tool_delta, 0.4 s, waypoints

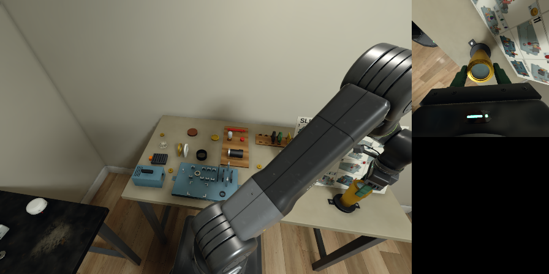R 576 616 357, 0 100 0, 66 0 75, 60. Base. Camera 751, 0 70 71, 100 0 0

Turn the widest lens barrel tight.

R499499500501499502517 B500500500
